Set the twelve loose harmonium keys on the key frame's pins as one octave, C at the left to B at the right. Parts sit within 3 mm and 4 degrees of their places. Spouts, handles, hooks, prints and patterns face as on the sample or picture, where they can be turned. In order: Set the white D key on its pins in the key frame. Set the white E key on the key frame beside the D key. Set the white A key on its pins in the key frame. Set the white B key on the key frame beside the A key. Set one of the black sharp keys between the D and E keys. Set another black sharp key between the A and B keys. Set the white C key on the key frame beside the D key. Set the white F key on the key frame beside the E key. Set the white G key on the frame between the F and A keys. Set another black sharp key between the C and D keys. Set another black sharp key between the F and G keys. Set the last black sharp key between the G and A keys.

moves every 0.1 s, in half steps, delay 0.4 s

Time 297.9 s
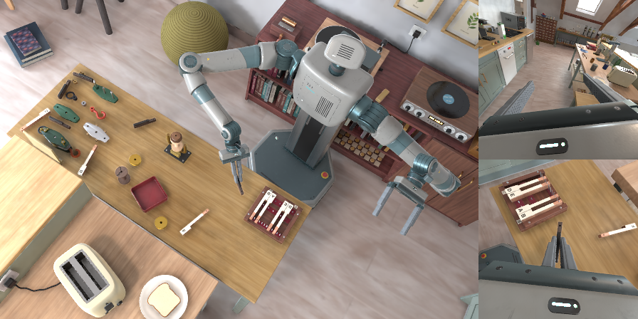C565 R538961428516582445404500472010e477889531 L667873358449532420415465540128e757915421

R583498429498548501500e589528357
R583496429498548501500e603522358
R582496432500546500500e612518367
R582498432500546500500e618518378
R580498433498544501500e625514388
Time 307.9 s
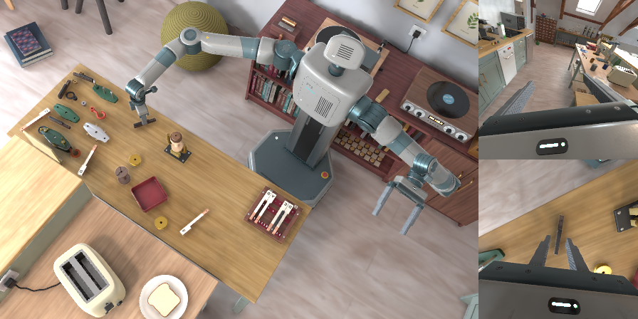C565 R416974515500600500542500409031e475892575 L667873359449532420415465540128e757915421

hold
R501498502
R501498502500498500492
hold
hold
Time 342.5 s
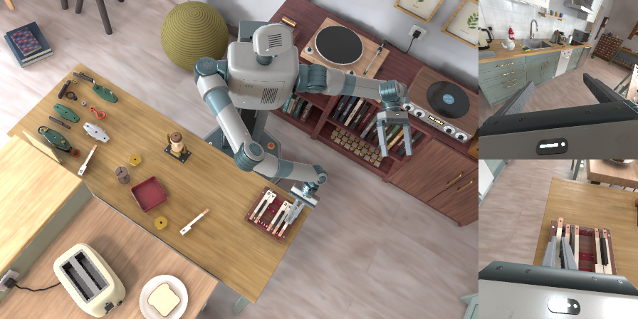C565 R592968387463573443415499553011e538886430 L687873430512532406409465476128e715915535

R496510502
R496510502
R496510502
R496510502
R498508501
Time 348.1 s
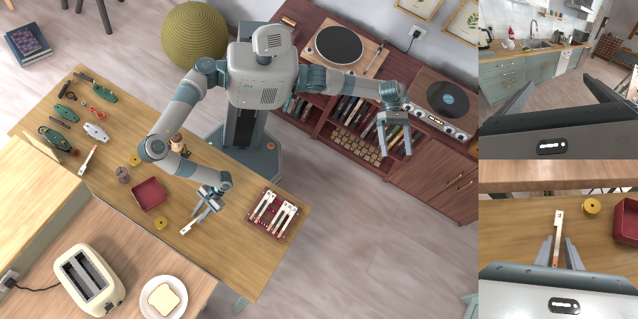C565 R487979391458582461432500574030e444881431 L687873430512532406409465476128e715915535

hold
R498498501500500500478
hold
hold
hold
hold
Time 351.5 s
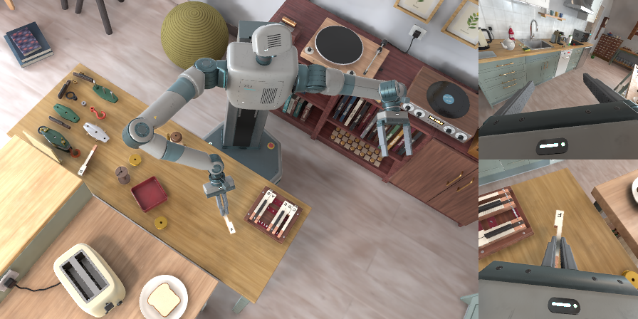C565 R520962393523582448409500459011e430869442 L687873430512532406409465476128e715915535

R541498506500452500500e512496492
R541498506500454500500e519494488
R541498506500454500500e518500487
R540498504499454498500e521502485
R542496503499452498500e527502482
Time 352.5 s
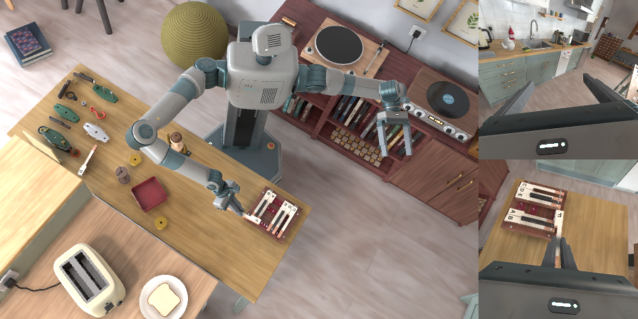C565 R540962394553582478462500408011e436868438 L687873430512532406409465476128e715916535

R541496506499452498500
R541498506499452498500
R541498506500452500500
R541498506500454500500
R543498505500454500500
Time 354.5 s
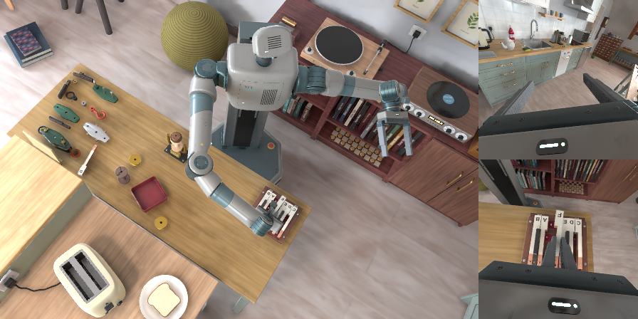C565 R576963396532582547582501443011e490893420 L687873430512532406409465476128e716915535

R499500503
hold
hold
hold
R497502504499500498500
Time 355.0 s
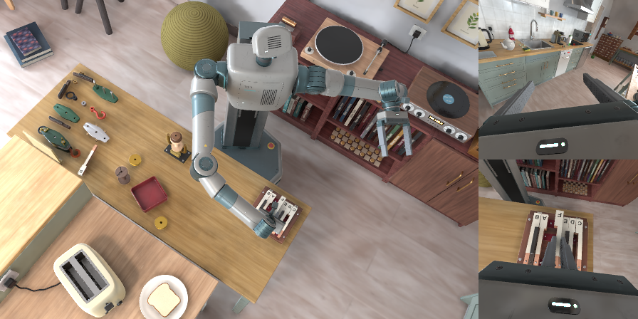C565 R577966397531582548584501446011e494895420 L687873430512532406409465476128e716915535

R497508504498498496500
R497510504
R496510502499500498500
R498510501
R498510501
R499510503
R497510504
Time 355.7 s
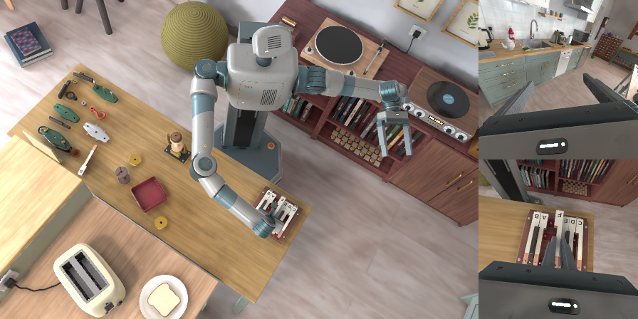C565 R577967397531582548585499447011e493897420 L687873430512532406409465476128e716915535

R497510504
R496510502
R498508501
R498508501
R499506503
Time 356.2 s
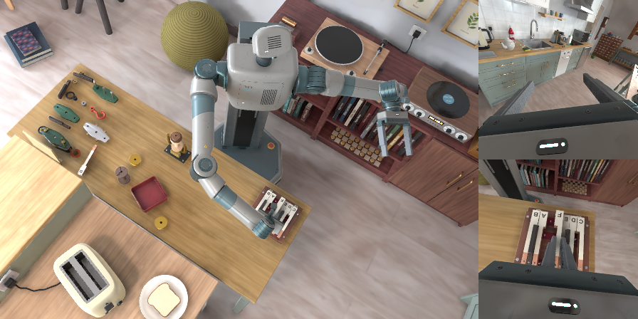C565 R577970397532582548584499446011e493898420 L687873430512532406409465476128e716915535

hold
hold
hold
R496496502500500500510
R496496502500500500506
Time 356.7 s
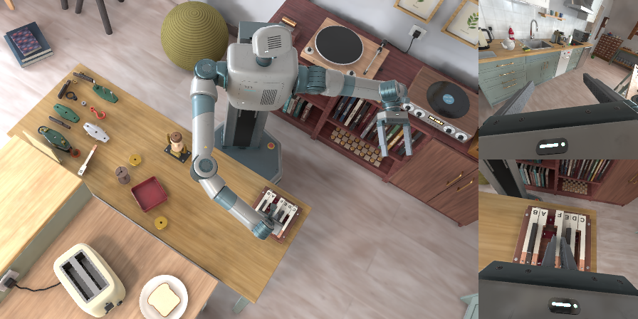C565 R577972396532582548584499446011e494899420 L687873430512532406409465476128e716915535

hold
R499498503
R499496503
R499488503
R497474504
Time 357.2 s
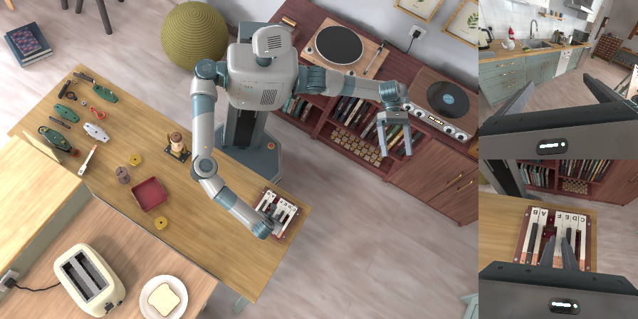C565 R577972397531582548584499446017e494899420 L687873430512532406409465476128e716915535

R491450505500502500500
R481432507500506500500
R460426514500514500500
R438434520502522499523
R411454527501532497500e358464516
R392474534503540496500e335472532
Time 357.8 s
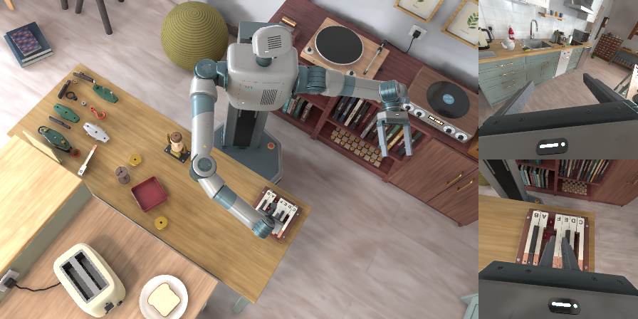C565 R577967397532582548584499446017e493897420 L687873430512532406409465476128e716915535

R378488539503544496500
R375494541504546498500
R375498541504546498500
R375498541504546498500
R375500541503546496500e351486595
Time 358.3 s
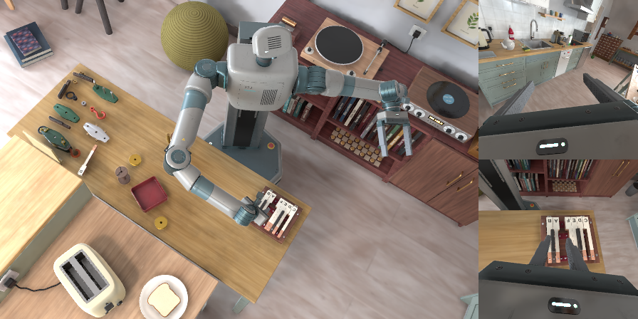C565 R560956402542582540570499429040e467888423 L687873430512532406409465476128e716915534

R374498539501546497500e362484603
R374498539501546497500
R375498541502546499500
R375498541504546498500
R376498538502546499500
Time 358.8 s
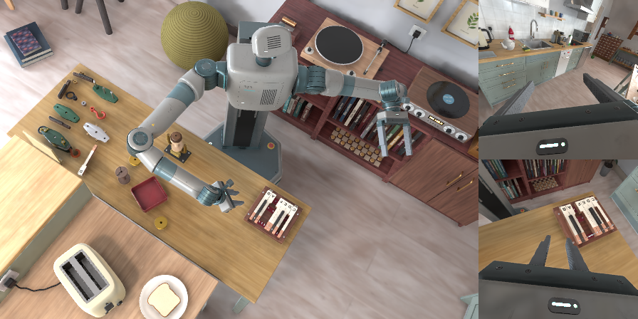C565 R533956410555580523540499408040e430885440 L687873430512532406409465476128e716916535

R374500539501546497500
R376498538501546497500e417506651
R377498540501546497500
R377498540501546497500
R377500540502546499500
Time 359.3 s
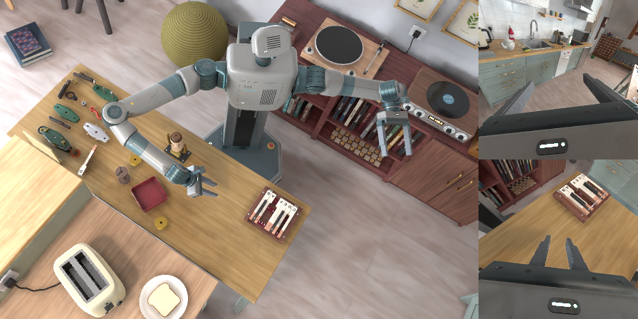C565 R505956419561579502505499400040e403884468 L686873430512532406409465476128e716916535

R377500540500546500500
R377498540500546500500
R377498540499546498500
R377500540499546498500e500524650
R376500538499546498500e508526644
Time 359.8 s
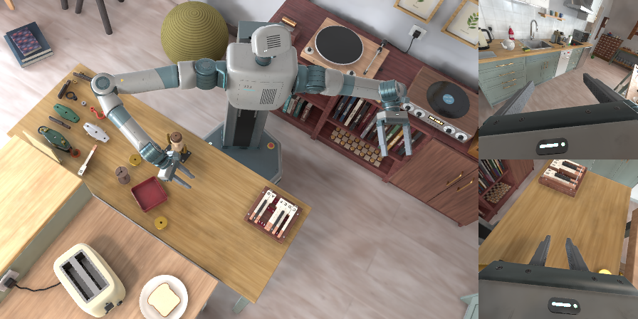C565 R475956428559578478466499406040e386888510 L686873430512532406409465476128e716916535

R378498537499546498500e516528638
R378498539499546498500e523524625
R378500539499546498500e527520616
R377500540500548500500e530514608
R376498538498548501500e533510600
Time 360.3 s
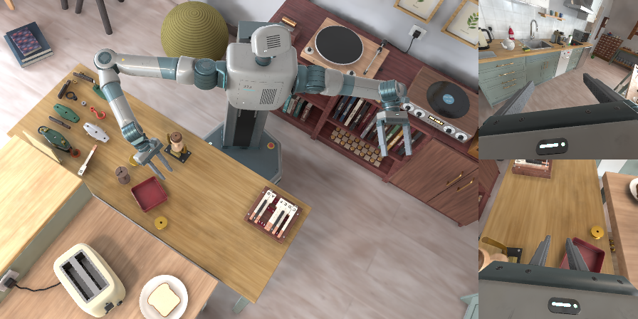C565 R448956436549577458435500424040e386894544 L686873430512532406409465476128e716915535

R377498540498548501500e534510590
R377498540497546499500e534508581
R377500540497546499500e532506569
R376500538497546499500e530504559
R376500538498548501500e527502549
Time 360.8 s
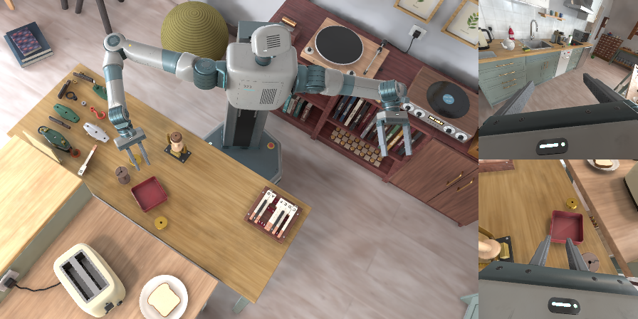C565 R423956444533576444414500448040e392897563 L686873430512532406409465476128e716915535

R376498538498548501500e524498544
R377500540498548501500e522496540
R377500540498548501500e519498533
R378502539498546501500e515500526
R379510536498546501500e510504515
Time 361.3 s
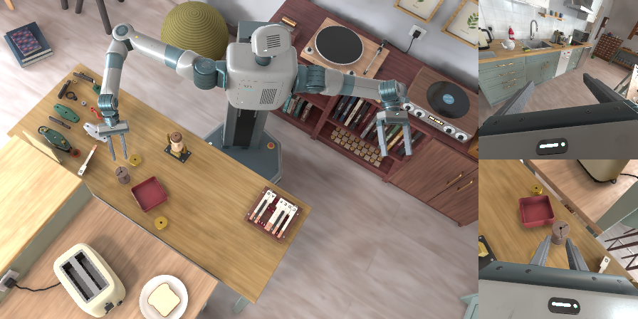C565 R396956452512575435402500482040e399898579 L686873430512532406409465476128e716915535

R387520534498544501500e506508508
R405538530498536501500e504514503
R429550523498528501500e501518497
R454556516499518503500e500520496
R477552507501510502500e498520492
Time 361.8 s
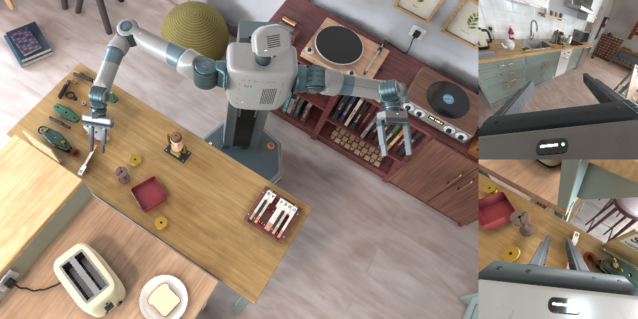C565 R366958461486574434402500520040e403898586 L686873430512532406409465476128e716915535

R493540504e499516494
R498526501e498506496
R501514502
hold
hold
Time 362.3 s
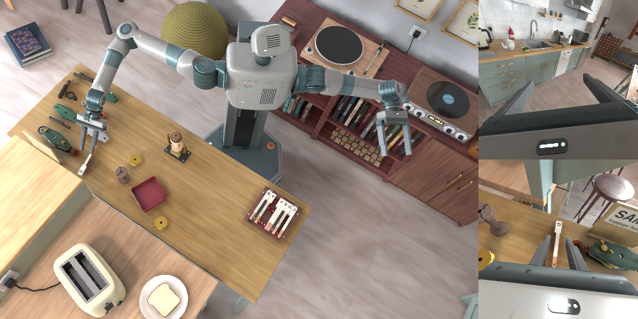C565 R356968465477573436406500533040e403902585 L686873430512532406409465476128e716915535

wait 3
R503500501
hold
hold
R502500499
hold
hold
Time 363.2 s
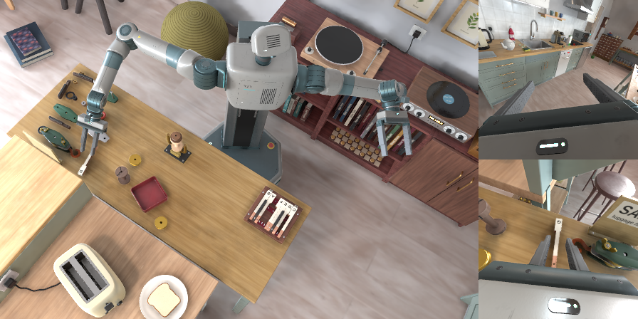C565 R357971465477573436406500534040e403903584 L686873430512532406409465476128e716915535

R501514502500500500490e501498497
R499528503e500500496
R499540503
R499542503
R501534502
R501522502
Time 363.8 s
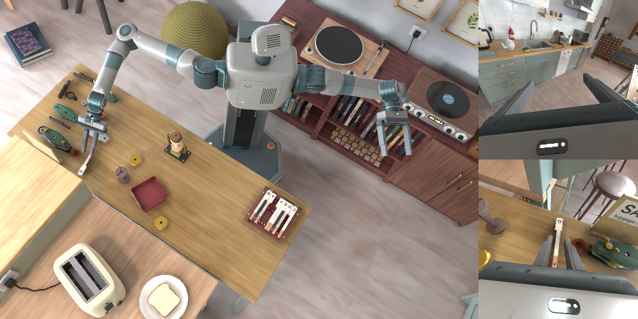C565 R357972465477574436406500534030e403903584 L686873430512532406409465476128e716915535

R500510500
hold
hold
R501500502500500500492
hold
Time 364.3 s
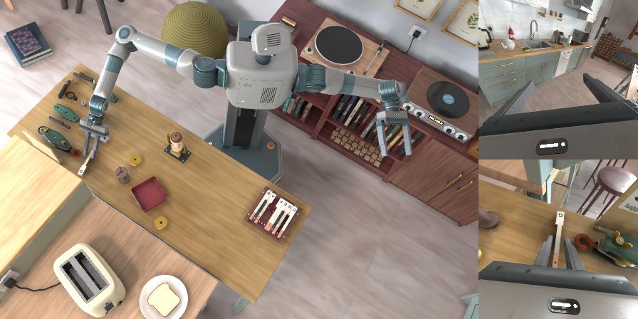C565 R357980465477573436406500533030e402904583 L686873430512532406409465476128e715915535

hold
hold
R500498500498500501478
hold
hold
hold
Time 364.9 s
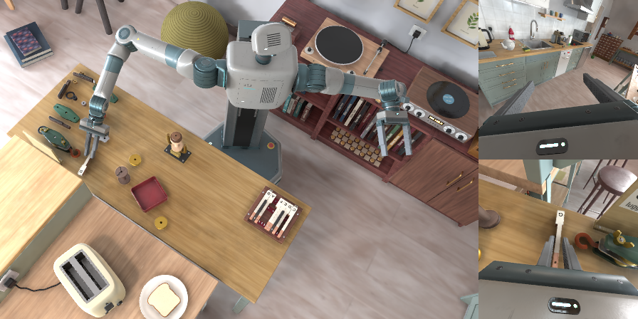C565 R357980465477573436406500533022e402904582 L686873430512532406409465476128e715915535

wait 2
R501488502
R501474502
R504448500
R512426496500496500500e503472514
R529404492500490500500e504466516
